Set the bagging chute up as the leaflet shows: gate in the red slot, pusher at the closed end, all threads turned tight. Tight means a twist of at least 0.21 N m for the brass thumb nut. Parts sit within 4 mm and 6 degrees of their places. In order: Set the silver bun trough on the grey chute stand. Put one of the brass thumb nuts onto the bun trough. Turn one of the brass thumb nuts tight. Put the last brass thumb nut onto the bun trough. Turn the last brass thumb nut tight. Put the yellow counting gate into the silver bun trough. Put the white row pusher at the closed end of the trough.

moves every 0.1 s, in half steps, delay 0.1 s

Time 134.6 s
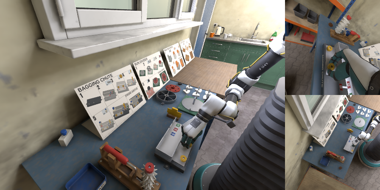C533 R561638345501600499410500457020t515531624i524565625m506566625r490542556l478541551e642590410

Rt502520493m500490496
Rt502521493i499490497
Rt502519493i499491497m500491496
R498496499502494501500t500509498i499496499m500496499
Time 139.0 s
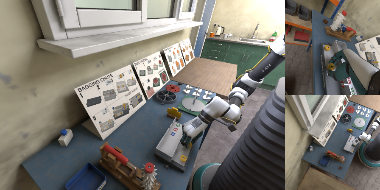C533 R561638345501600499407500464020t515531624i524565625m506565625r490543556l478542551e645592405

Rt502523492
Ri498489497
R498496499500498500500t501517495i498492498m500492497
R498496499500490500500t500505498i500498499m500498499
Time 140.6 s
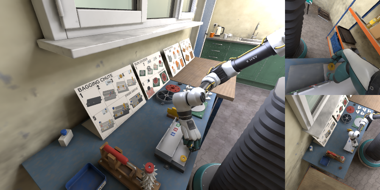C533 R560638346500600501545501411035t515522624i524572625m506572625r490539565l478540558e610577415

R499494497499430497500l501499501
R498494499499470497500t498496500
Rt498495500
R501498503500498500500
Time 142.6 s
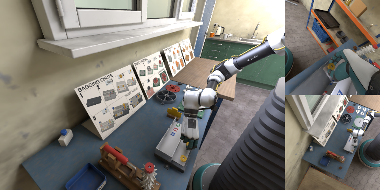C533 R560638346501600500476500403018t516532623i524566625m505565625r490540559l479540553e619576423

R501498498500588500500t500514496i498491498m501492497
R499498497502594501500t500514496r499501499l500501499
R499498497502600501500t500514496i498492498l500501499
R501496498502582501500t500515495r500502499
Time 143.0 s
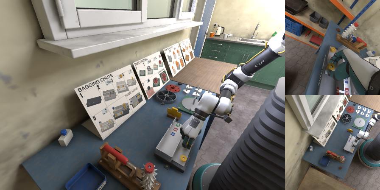C533 R561638346501600499421500439020t516531624i524565625m506566625r490541557l478541551e636586417

R500498500502544501500t500514496m500493498
Rt501515495m500492497
hold
Rt501518494i499491497m499491497r499501500
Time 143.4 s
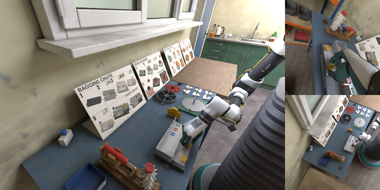C533 R561638345501600499407500464020t515531624i524566625m506566625r490543556l478542551e645592405

R498496499502496501500t500510497i499495498m500495498
R498496499502488501500t500501500i500499500m500499500r500499500
R497498501502468501500t499498500i500502500m500502500r501499500
R497498501502434501500t499496500i500504500m500505500
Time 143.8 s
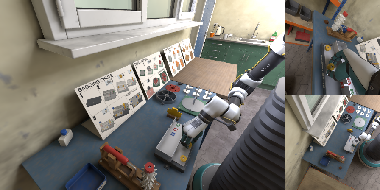C533 R560638345500600500409500458022t516529624i524566625m506566625r490542556l478542551e645592406

R500498500500410500500t499494500i499506500m500507500r500500502l500499501
R501496498498402499500t499494500m500504500r500499504l500499504
R499496497498404499500i500502500l500499503
R499496497500406500500t500498500r500499506l501499505
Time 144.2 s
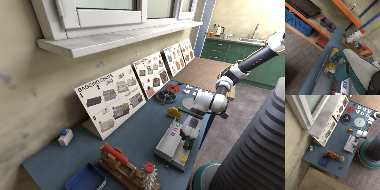C533 R560639346500600500457501410035t515522624i524572625m506572625r491541560l478540554e626580422

R500494496498406499500l500500503
R502494497498404499500r499499505l500500503
R499494497498402499500r499500502
R499494497498398499500r500500502l500500501
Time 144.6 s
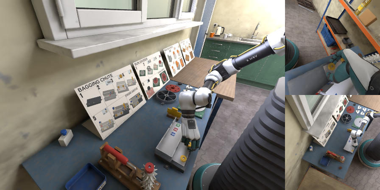C533 R560639346500600501524501403035t515522624i524572625m506572625r490540565l478540558e612576418

R499494497498394499500l501500501
R500494496498402499500
R497494496499440497500
R498494499501478498500t497496500l500499501
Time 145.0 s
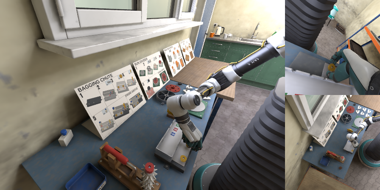C533 R560638345500600500575500434032t517525624i524572625m506572625r490540566l479540559e606581403

hold
Rt497495501
R497496501t499502501i500496500m500495500
R497496501500504500500t500503500
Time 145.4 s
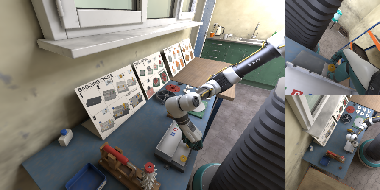C533 R560638346500600501577500436032t515525624i524572625m506572625r490540566l479539559e606582399

R497496501498506499500t500505500i500496500m500495500
R498496499498500499500t500504500i500496500m500499500
R501498498500496500500i500496500m500500499
R501498498499500502500t500501499i499499500m500498499
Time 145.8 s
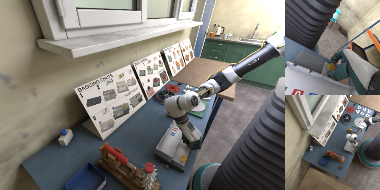C533 R560638346501600500576499435023t515530625i524567625m506569626r490540566l479539559e605581400

R501498498499518502500t501516495i498492498m500490497r500500498l500500499
R502498501500558500500t503526490i498488496m499486495r500500497l501500497
R502496501500592500500i498487495
R502496501500602500500t503526489i498486495m500486495r500500497l501501497
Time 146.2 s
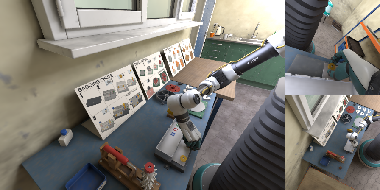C533 R560638346501600500556500417019t516532624i524566625m506567625r490540564l479539557e607580406

R503496499499600502500t503528488i498484495m500485494r500500497
R501496498499596502500t503531486i498482494m500483493l500500498
R501496498499592502500t503530486r500500497l500500498
R502496497499592502500t502528487i497484494m500484493l500500498
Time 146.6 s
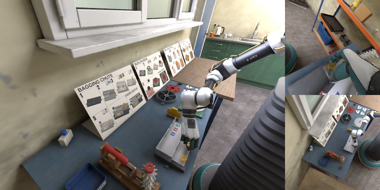C533 R560638346501600500488500401018t516533623i525566625m506567625r491540561l479540555e616575423

R502496497501590503500t502526489i497485495m499485494r500500497l500501498
R499496497502590501500t502525490i497486496m499486495l500501498
R499496497502594501500t502524490i497487496m499487495r499501498
R498496499502598501500t501522492i497488497m500489496l500501499
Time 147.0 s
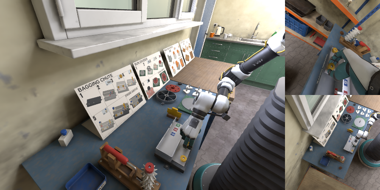C533 R561638346501600499429500429019t516532624i525566625m506566625r491540558l479541552e633584419

R498496499501572503500t500521492m500490496l500501499
R498496499501534503500t500520492i498488496r500501499
R497496501502508501500t500519493i498490497m500491497
Rr500502499
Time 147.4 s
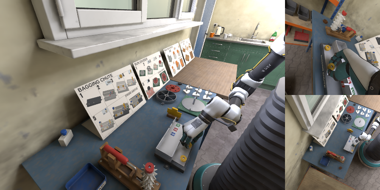C533 R561638345500600499407500464019t516531624i524566625m506566625r490542556l478542551e646592405

hold
R497496501502494501500t499509498i500496499m500496499r499500500
R496496500502484501500t499500500i500501500m500501500r500499500
R496496500502456501500t500498500i500503500m500503500
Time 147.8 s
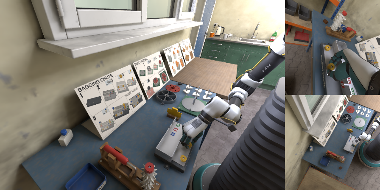C533 R561638345500600499408500462021t517530624i524566625m506566625r490542556l478542551e646592405

R497498501502424501500t499497500i500505500m500505500
R500498500500406500500t499494499i500506500m500506500r500499502l500499501
R500496500498404499500t498493500i500503500m500503500r500499506l501498505
R501496498498404499500t499495500r500499505l500499504
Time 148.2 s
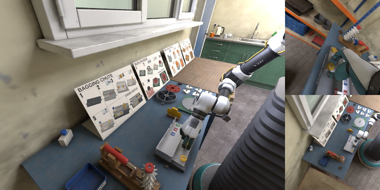C533 R560638346500600500440500420032t516525624i524572625m506571625r490541557l478541552e634585418

R499496497500406500500t499498500l500499503
R500496496500406500500r500500502l500500502
R501496498499404497500r500500502
R501494498499398497500r500500502l501500502
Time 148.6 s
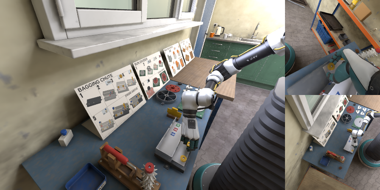C533 R560639346500600501502501400035t515522624i524572625m506572625r490541562l478540556e617576422

R498494499498394499500r500500502
R499496497498392499500r500500502l500500502
R499494497498412499500r500500502
R498494499499452497500t497496501
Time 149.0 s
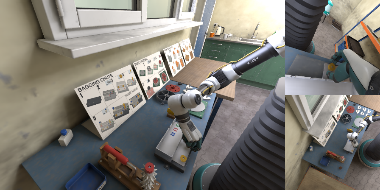C533 R560638345500600500573500432032t517525624i524572625m506572625r490541565l478540559e606581402

hold
Rt497495501l501499501
Rt497494500
R497498501500502500500t499504500i500496500m501496500
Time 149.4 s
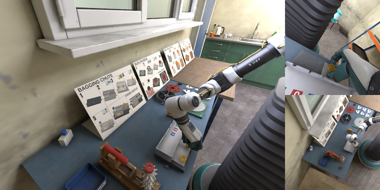C533 R560638346500600500577500436032t515525624i524572625m506572625r490541566l479539560e605582399

R497498501500504500500
Ri500496500m500495500
R500496500498498499500t500503500i500496500m499500500
Ri500496500
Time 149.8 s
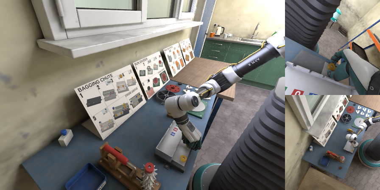C533 R560638346501600500576500435024t515529624i524568625m506568625r490541566l479539560e605582400

R503496499500502500500t500506498i499497499m500496498
R503498499500528500500t502520493i498490497m500488496r500500498l500500498
R502498501501570503500t504532485i498484494m500483493r500500497
R502496501501598503500t503527489i498486496m500487495r500500497l501500497
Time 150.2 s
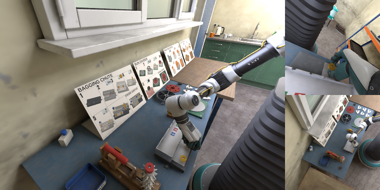C533 R560638346501600500566500425020t515532623i524566625m506567625r490540565l479539559e606581402

R504496500499604502500t503529488i498484495m499485495r500500497
R503496499497600501500t504532485i497482494m499482493r500500497l501501497
R501496498497594501500t504533484r500500497
R501496498499590502500t504530486i497483494m500484493r500500497l500500498
